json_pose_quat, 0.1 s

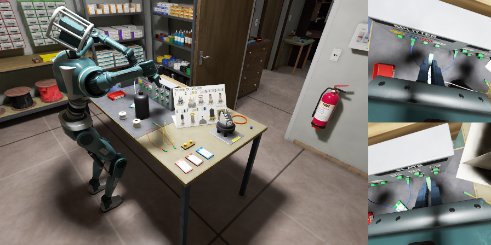R 539 -168 224, 49 1 -87, -1 -100 -1, 8. L 532 86 236, 38 0 -93, 0 -100 0, 8. Base. Camera -371 -1392 884, 58 60 -55, 73 -68 3
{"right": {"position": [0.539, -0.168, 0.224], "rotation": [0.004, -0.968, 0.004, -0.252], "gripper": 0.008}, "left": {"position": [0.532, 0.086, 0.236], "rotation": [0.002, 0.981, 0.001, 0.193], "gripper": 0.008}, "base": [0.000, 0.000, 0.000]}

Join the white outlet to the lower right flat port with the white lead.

{"right": {"position": [0.548, -0.178, 0.164], "rotation": [0.004, -0.967, 0.004, -0.253], "gripper": 0.000}, "left": {"position": [0.544, 0.070, 0.184], "rotation": [0.001, 0.983, 0.001, 0.185], "gripper": 0.000}}
